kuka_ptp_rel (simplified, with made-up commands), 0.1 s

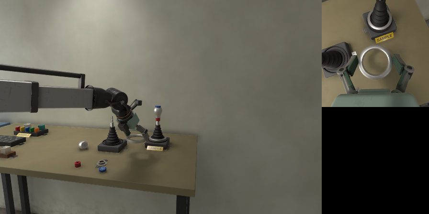R joints 23 83 139 139 11 -48 -19, 858 -307 86, 59 -9 -80, -15 -99 0, 89. Torso joints 656. Camera 108 -690 368, 92 34 -18, 35 -94 1

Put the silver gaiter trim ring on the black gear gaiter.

PTP_REL {A1 -1.04, A2 1.58, A3 -1.4, A4 -1.5, A5 -0.96, A6 -1.39, A7 1.63}
GRIP(79.0)
